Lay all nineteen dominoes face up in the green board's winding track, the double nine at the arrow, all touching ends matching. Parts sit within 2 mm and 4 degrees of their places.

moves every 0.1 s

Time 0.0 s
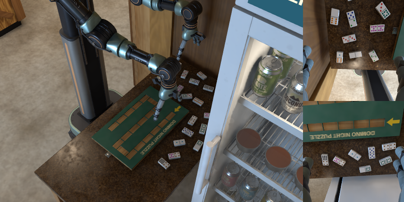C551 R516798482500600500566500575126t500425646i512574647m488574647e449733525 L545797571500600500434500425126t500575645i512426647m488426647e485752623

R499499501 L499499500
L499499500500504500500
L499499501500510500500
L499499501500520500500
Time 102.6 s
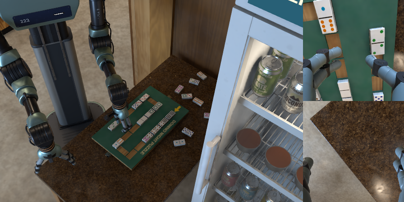C551 R402822426500600500595500533126t500425646i512574647m488574647e364757496 L466834485500600500437500578038t500528645i512473647m488473647e440775560

L527499526500496500500
L532499532500496500500
L534499534500496500500
L535499535500496500500
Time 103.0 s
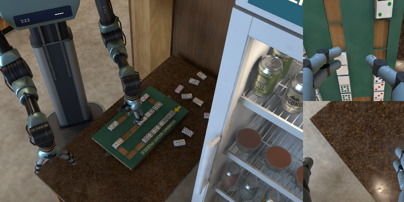C551 R402822426500600500595500533126t500425646i512574647m488574647e364757496 L480834499500600500433500574038t500528645i512473647m488473647e452776573

L537499535500495500500
L537499535500495500500
L536499535500495500500
L535499535500496500500
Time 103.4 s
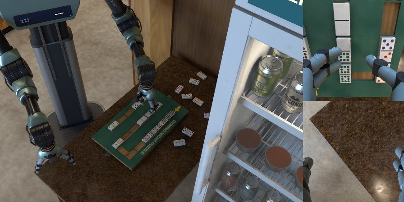C551 R402822426500600500595500533126t500425646i512574647m488574647e364757496 L496834514500600500427500569038t500528645i512473647m488473647e471770588

L535499534500496500500
L536499535500495500500
L536499535500495500500
L536499535500496500500
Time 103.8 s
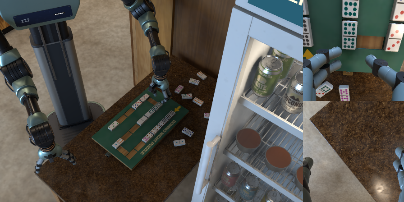C551 R402822426500600500595500533126t500425646i512574647m488574647e364757496 L510834527500600500423500564038t500528645i512473647m488473647e488756601

L535499534500496500500
L536498536500495500500
L535498535500495500500
L532500532500496499500
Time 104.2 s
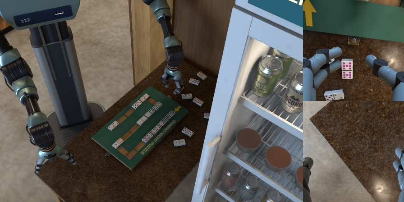C551 R402822426500600500595500533126t500425646i512574647m488574647e364757496 L527834543500600500419500558038t500528645i512473647m488473647e500740608

L529502529500497499500
L522502522500497500500
L515501515
L507501508
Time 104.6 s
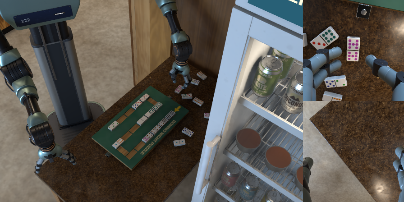C551 R402822426500600500595500533126t500425646i512574647m488574647e364757496 L536835551500600500417500556038t500528645i512473647m488473647e505732609

hold
hold
hold
hold
L499508501t500497500i500503500m500503500
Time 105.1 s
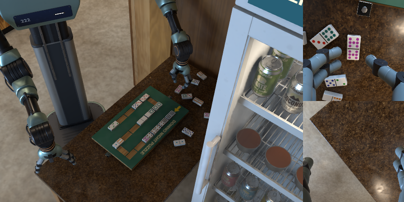C551 R402822426500600500595500533126t500425646i512574647m488574647e364757496 L536836551500600500417500556038t500528645i512473647m488473647e504732609

L499517501t500497499i500503499m500503499
L498519501t500498500i500502500m500503500
L499515501t500497499i500503499m500503499
L499510501t500498500i500503500m500502500
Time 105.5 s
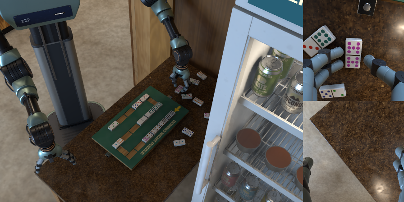C551 R402822426500600500595500533126t500425646i512574647m488574647e364757496 L536844551500600500417500556031t500525645i512477646m488476646e499741607

Lt500496500i500505500m500504500
L499500500
Lt500497500i500504500m500504500
Lt500496500i500504500m500504500
Lt500501500i500499500m500504500
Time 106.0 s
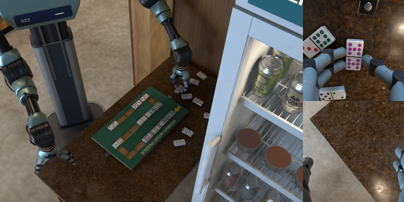C551 R402822426500600500595500533126t500425646i512574647m488574647e364757496 L536844551500600500417500556024t500521645i512480646m488480646e498743607

Lt500499500i500501500m500501500
Lt500495499i500504499m500503499
L499497501t500490497i500508498m500505498
L499490501t500489496i500508497m500507497
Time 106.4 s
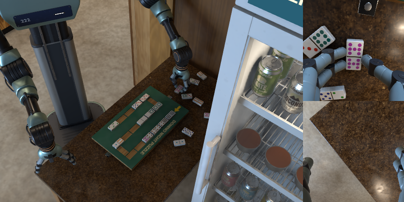C551 R402822426500600500595500533126t500425646i512574647m488574647e364757496 L536844551500600500417500556023t500521645i512481647m488481647e498743607

L498483499t500489496i500509497m500508497
L495483494m500508498
L491486486
L484492475500501500500
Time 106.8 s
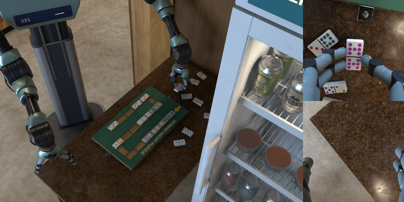C551 R402822426500600500595500533126t500425646i512574647m488574647e364757496 L535838548500600500417500556021t500520645i512482646m488482646e501738608

L479496465
L475495458500501500500
L473492454500502500500
L472493452
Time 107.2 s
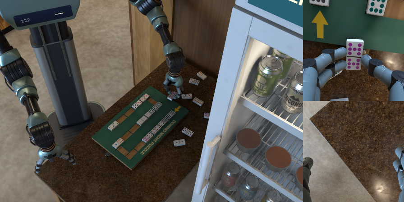C551 R402822426500600500595500533126t500425646i512574647m488574647e364757496 L525836531500600500418500557021t500520645i512482646m488482646e494751600

L472496452500502499500
L472498452500502499500
L472499453500502500500
L472499452499502500500
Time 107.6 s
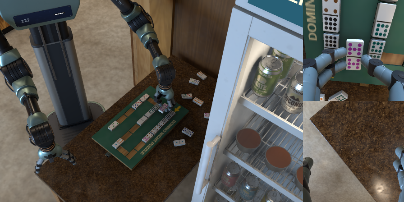C551 R402822426500600500595500533126t500425646i512574647m488574647e364757496 L515835513500600500420500559021t500520645i512482646m488482646e483765583

L472499452499502500500
L472499453500502499500
L472498453500502499500
L472496453500502500500
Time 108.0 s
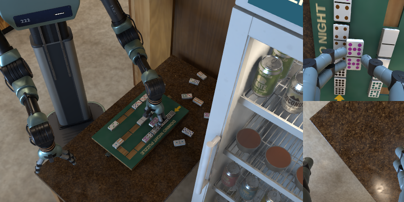C551 R402822426500600500595500533126t500425646i512574647m488574647e364757496 L502836490501600500422500562021t500520645i512482646m488482646e470770563

L473494453500502500500
L475493457
L477493462499501500500
L482494472499501500500
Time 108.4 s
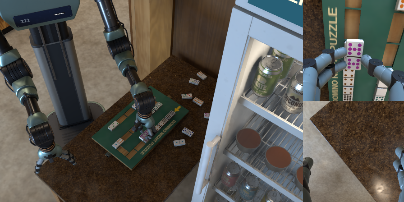C551 R402822426500600500595500533126t500425646i512574647m488574647e364757496 L492833471500600500423500564021t500520645i512482646m488482646e462768545

L488496482
L494497490
hold
hold
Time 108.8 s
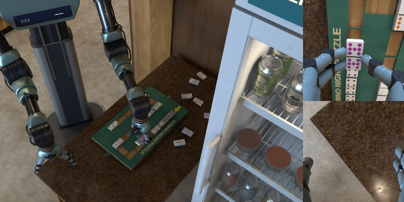C551 R402822426500600500595500533126t500425646i512574647m488574647e364757496 L489833466500600500423500564021t500520645i512482646m488482646e460767540

L499499501500501500500
hold
L499498501
L499499500
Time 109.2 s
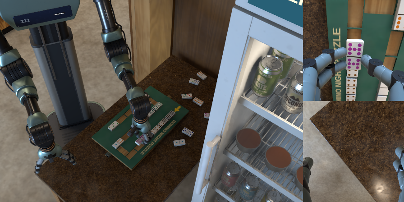C551 R402822426500600500595500533126t500425646i512574647m488574647e364757496 L489833466500600500424500565021t500520645i512482646m488482646e460767540

L496506497
L493513494
L494516496501499500500
L497514499t500492497i500506498m500506498
